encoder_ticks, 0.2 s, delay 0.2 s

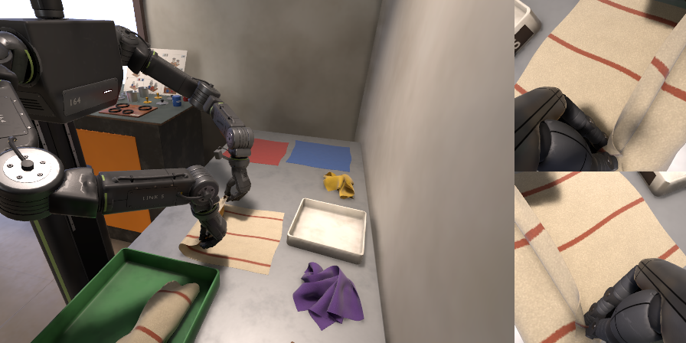R joints 55 33 -79 82 69 -66 30, 477 -106 861, -55 0 -84, 78 36 -51, 0, tips 11 36 105, 19 42 105, 5 43 107, -11 38 102, -23 40 92. L joints 51 29 -73 81 64 -71 31, 475 89 860, -55 0 -83, -78 35 52, 0, tips 12 -32 105, 16 -42 105, 2 -38 106, -11 -38 102, -24 -40 92. Torso joints 829. Base. Camera 755 -643 1383, -22 85 -48, 97 26 3
2670,2419,1147,2980,2834,1292,2389,0,11,36,105,19,42,105,5,43,107,-11,38,102,-23,40,92,2623,2382,1218,2975,2777,1244,2398,0,12,-32,105,16,-42,105,2,-38,106,-11,-38,102,-24,-40,92,829,0,0,2048

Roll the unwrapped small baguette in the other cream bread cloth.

2672,2395,1147,2930,2847,1287,2375,0,15,58,95,16,28,99,4,34,102,-11,39,102,-23,40,92,2645,2363,1190,2924,2807,1255,2392,0,15,-55,94,16,-28,99,4,-32,101,-11,-39,102,-23,-40,92,830,0,0,2048
